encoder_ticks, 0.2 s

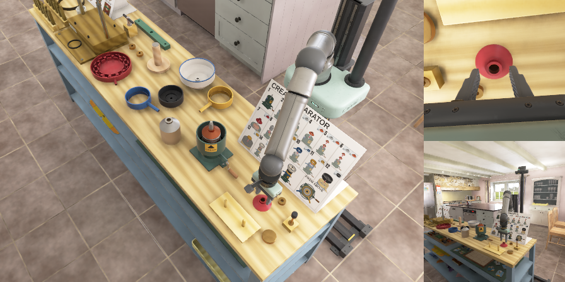R joints -28 58 -2 75 2 47 26, 604 284 855, 0 -1 -100, 0 -100 1, 47. Torso joints 577. Base. Camera 1159 660 2049, -38 -47 -80, -78 62 0
1732,2710,2030,2898,2065,2587,2345,47,577,0,0,2048

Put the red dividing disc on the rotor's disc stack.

1732,2711,2030,2901,2066,2580,2344,47,577,0,0,2048
